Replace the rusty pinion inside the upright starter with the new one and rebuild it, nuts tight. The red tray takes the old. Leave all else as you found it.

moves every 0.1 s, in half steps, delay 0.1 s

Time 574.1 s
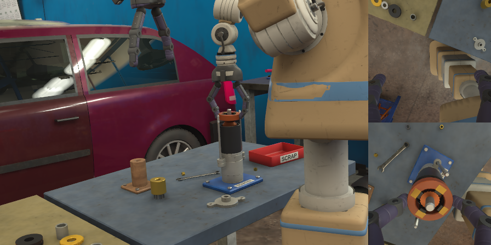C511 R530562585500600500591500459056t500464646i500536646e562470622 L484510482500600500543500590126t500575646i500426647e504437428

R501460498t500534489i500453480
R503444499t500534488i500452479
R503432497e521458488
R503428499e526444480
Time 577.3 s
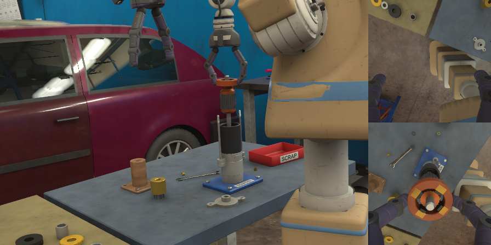C511 R530539585500600500591500459055t500464646i500536646e573450615 L484510482500600500543500590126t500575646i500426647e504437428

R503516499
hold
hold
hold
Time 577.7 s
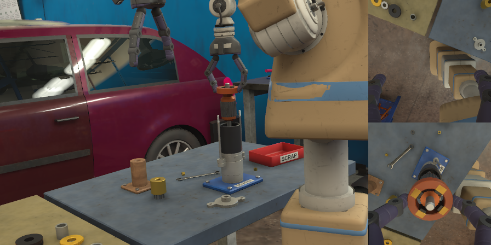C511 R530542585500600500591500459055t500464646i500536646e572452616 L484510482500600500543500590126t500575646i500426647e504437428

R503494497
R503498499
R503502499
R501506498
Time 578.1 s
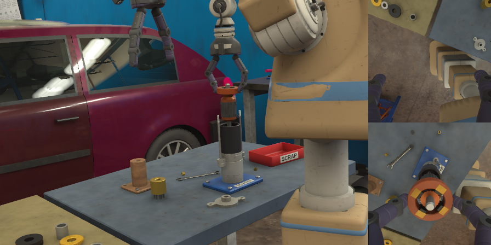C511 R530543585500600500591500459055t500464646i500536646e571452616 L484510482500600500543500590126t500575646i500426647e504437428

R501506498
R503504499
R503504499
R503504499
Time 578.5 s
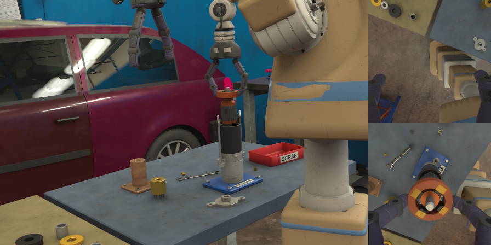C511 R530545585500600500591500459055t500464646i500536646e570454616 L484510482500600500543500590126t500575646i500426647e504437428

R503506499
R503504499
R503504499
hold
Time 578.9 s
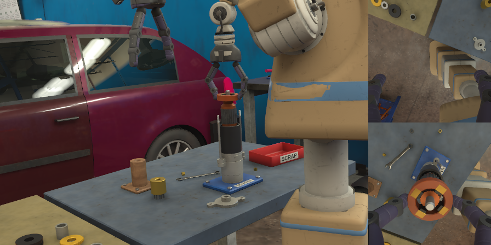C511 R530548585500600500591500459055t500464646i500536646e569455617 L484510482500600500543500590126t500575646i500426647e504437428

hold
hold
R503506497
R503522497
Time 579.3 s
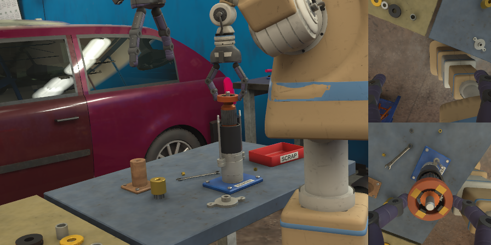C511 R530549585500600500591500459055t500464646i500536646e568456617 L484510482500600500543500590126t500575646i500426647e504437428

R503536499
R503542499
R503536497
R503526497
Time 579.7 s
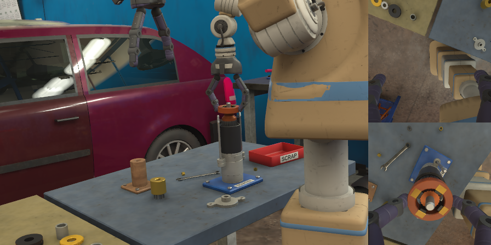C511 R530559585500600500591500459055t500464646i500536646e564461618 L484510482500600500543500590126t500575646i500426647e504437428

R503518499e488510498
R503512499e491508497
R503508499e494510500
R503506499e496508501
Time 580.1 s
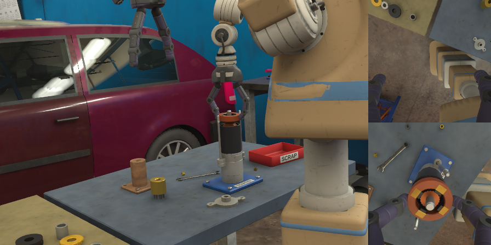C511 R530564585500600500591500459055t500464646i500536646e562464618 L484510482500600500543500590126t500575646i500426647e504437428

R503502499e496504499
Re498502499
hold
hold
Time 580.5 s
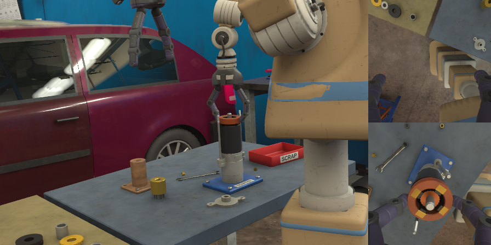C511 R530564585500600500591500459055t500464646i500536646e561465618 L484510482500600500543500590126t500575646i500426647e504437428

R503496499
R503500499
R501502498
R503504499
R503506499
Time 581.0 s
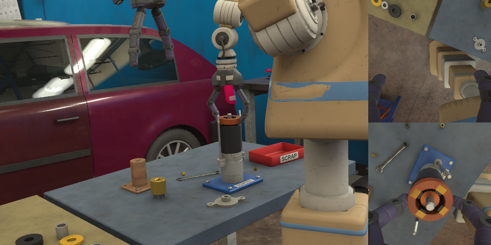C511 R530565585500600500591500459055t500464645i500536646e561465619 L484510482500600500543500590126t500575646i500426647e504437428

R503508499
R504508499
R504508499
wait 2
R504510499
R504512499
R504514499
R504516499
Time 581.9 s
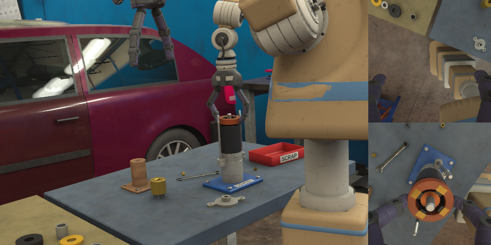C511 R530565585500600500591500459055t500465645i500537646e561466619 L484510482500600500543500590126t500575646i500426647e504437429

R504518499
R504518499
R504518499
R504520499
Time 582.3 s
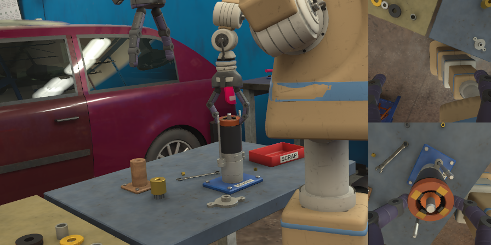C511 R530566585500600500591500459055t500465645i500537645e560466619 L484510482500600500543500590126t500575646i500426647e504437429

R504520499
R504520499
hold
hold
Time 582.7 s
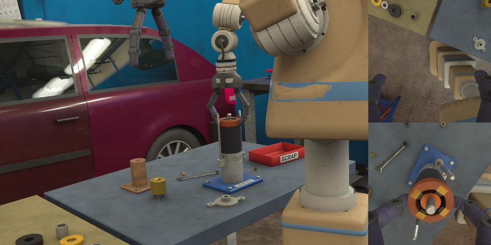C511 R530567585500600500591500459055t500465645i500537645e560467619 L484510482500600500543500590126t500575646i500426647e504437429

Rt500525493i500462489
R506512500t500509499i500486499
R506506500t500499500i500500501
R504500499t500497500i500503500
R504488499t500496500i500504500
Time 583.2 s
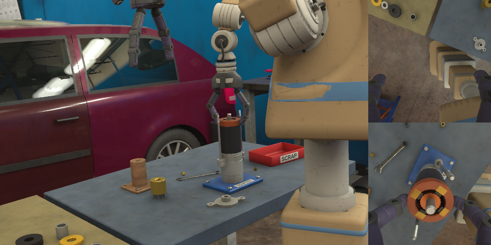C511 R530567585500600500591500459060t500462645i500539645e560467619 L484510482500600500543500590126t500575646i500426647e504437429

R504476499t500492501i500507501
R505470498e511476493
R505472498i500503501
R503482499t500499500
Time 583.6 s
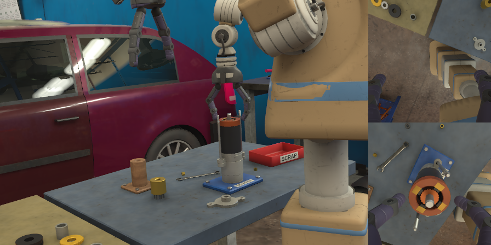C511 R530561585500600500591500459074t500455646i500545646e562463618 L484510482500600500543500590126t500575646i500426647e504437428

Ri500499500
hold
hold
Rt500506500i500494500
Rt500512500i500488500
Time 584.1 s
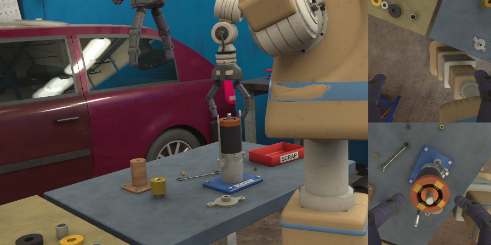C511 R530561585500600500591500459073t500455646i500545646e563462618 L484510482500600500543500590126t500575646i500426647e504437428

Rt500512500i500488500
Rt500512500i500488500
Rt500512500i500488500
Rt500512500i500488500
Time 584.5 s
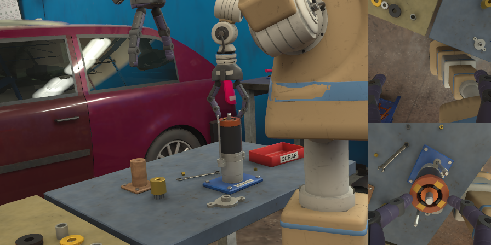C511 R530561585500600500591500459044t500470646i500531646e563462618 L484510482500600500543500590126t500575646i500426647e504437428

Rt500507500i500488500
Rt500505500i500495500
Rt500503500i500496500
Rt500507498i500492497
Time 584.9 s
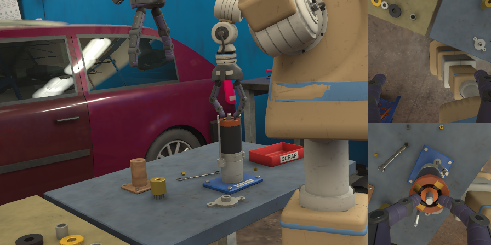C511 R530561585500600500591500459023t500480646i500520646e563462618 L484510482500600500543500590126t500575646i500426647e504437428

Rt500501500i500499500
Rt500506498i500491497
Rt500498501i500502501
Ri500502501
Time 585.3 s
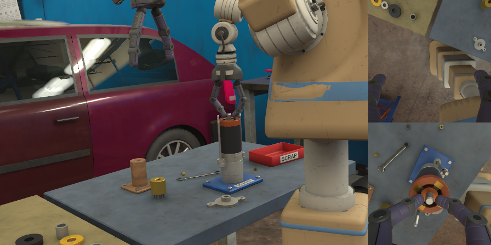C511 R530561585500600500591500459012t500485645i500514645e563462618 L484510482500600500543500590126t500575646i500426647e504437428

Rt500496501i500505502
Ri500502501
Rt500499500
R503500499
R503502499
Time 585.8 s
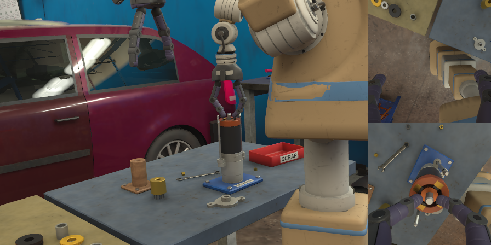C511 R530561585500600500591500459019t500481646i500517646e563462618 L484510482500600500543500590126t500575646i500426647e504437428

R503502499
R503502499
hold
hold
R503498499t500504500i500495500
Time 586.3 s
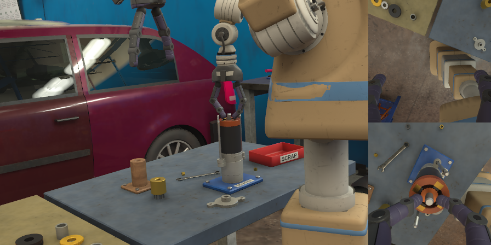C511 R530562585500600500591500459019t500482646i500517646e562463618 L484510482500600500543500590126t500575646i500426647e504437428

hold
Rt500504500i500495500
Rt500504500i500495500
Rt500499500i500495500
Rt500508497i500487495
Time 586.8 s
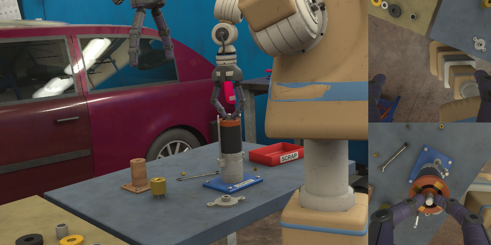C511 R530562585500600500591500459009t500485646i500511647e562463618 L484510482500600500543500590126t500575646i500426647e504437428

Rt500517492i500475486
Rt500525487i500466478
R500494500
R500484500t500524487i500466478
R503474499
R503466497
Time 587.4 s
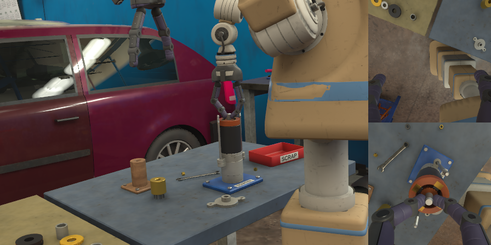C511 R530560585500600500591500459006t500487645i500510646e563461618 L484510482500600500543500590126t500575646i500426647e504437428

R503462497
R501472498
R503486499
hold
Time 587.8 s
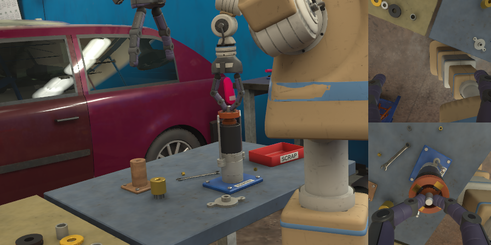C511 R530556585500600500591500459006t500487645i500510646e565459618 L484510482500600500543500590126t500575646i500426647e504437428

hold
R501486498
R501474498
R503458499
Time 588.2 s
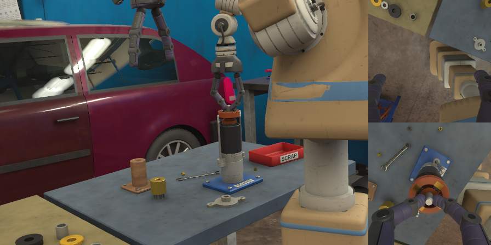C511 R530554585500600500591500459006t500487645i500510646e566458618 L484510482500600500543500590126t500575646i500426647e504437428

R503444499
R501428498
R501418498
R503414497e531460479
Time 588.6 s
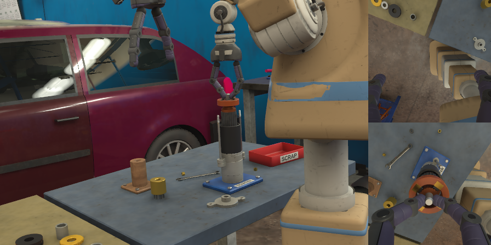C511 R530540585500600500591500459006t500487645i500510646e572452616 L484510482500600500543500590126t500575646i500426647e504437428

R503414497e530462477
R503414499e526464475
R501414498e525466473
R501416498e520466467
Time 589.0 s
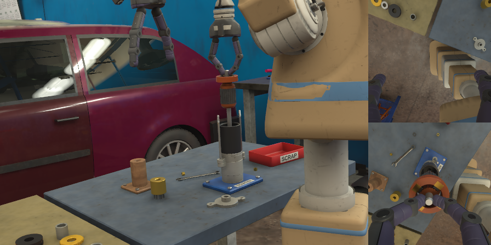C511 R530525585500600500591500459006t500487645i500510646e579444611 L484510482500600500543500590126t500575646i500426647e504437428

R503418499e519466464
R503426497e515470463
R503436497e511474464
R501454498e507480469
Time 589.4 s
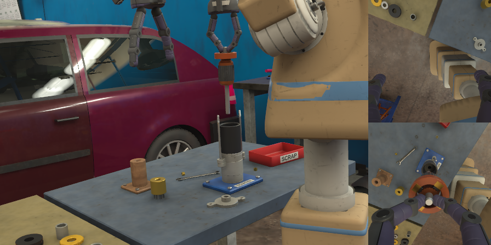C511 R530508585500600500591500459006t500487645i500510646e584437604 L484510482500600500543500590126t500575646i500426647e504437428

R501470498e504484476
R503484499e503492484
Re501496492
hold
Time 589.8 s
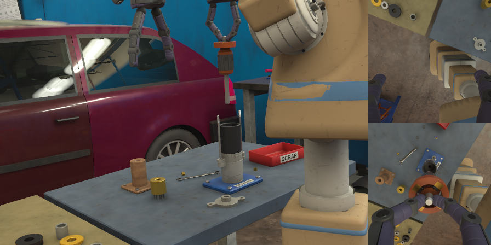C511 R530505585500600500591500459006t500487645i500510646e585435602 L484510482500600500543500590126t500575646i500426647e504437428

hold
B500500501
B501501509
B502502523
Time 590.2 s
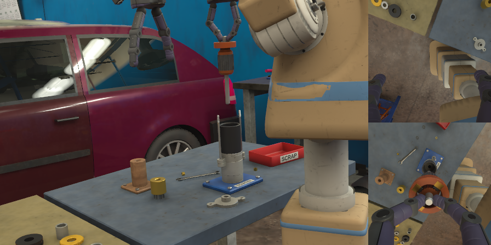C511 R529505584500600500592500460006t500487645i500510646e584435602 L484510481500600500543500591126t500575646i500426647e505437428

B504503539
B505503552
R499494496 B505504562
B506505568
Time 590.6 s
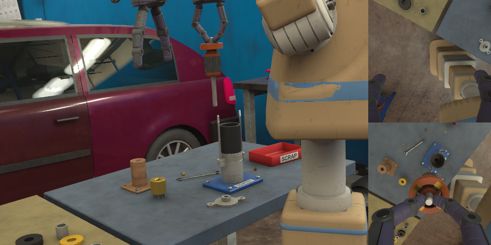C511 R515505576500600500596500473006t500487645i500510646e567435601 L486510467500600500529500596126t500575646i500426647e514437417

R505494498 B507506570
B506505567
B505504559
B504504547
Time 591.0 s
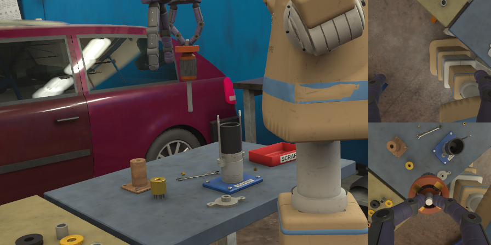C511 R498505560500600500600500495006t500487645i500510646e545435596 L492510447500600500508500600126t500575646i500426647e529437406

B503503531
B501501515
hold
hold
